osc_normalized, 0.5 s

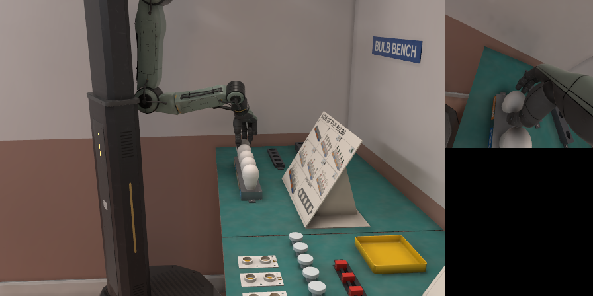R 384 -103 102, 0 0 -100, 82 57 0, 65, tips 20 14 149, 31 98 150, 8 99 150, -13 49 79. Base. Camera -605 -1590 593, 49 83 -28, 86 -52 -2

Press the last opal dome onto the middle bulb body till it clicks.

[0.075, -0.040, 0.531, 0.000, 0.000, 0.000, -0.56, -0.001, -0.088, 0.000, 0.001, 0.088, 0.000, 0.001, 0.083, 0.000, 0.000, -0.006, 0.005, 0.000, 0.000, 0.000]
